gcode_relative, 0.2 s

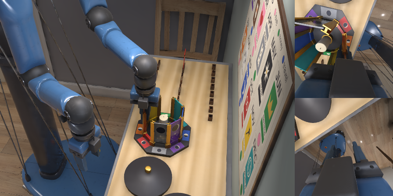R 310 -411 115, 0 0 -100, -34 -94 0, 54. L 445 -182 104, -1 0 -100, -100 0 1, 6. Base. Camera 609 -1004 989, -13 71 -69, 98 18 0

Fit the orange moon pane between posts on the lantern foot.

T2 G91 G1 X0.0 Y0.2 Z-15.9 A0.0 B0.0 C0.0 S0.0
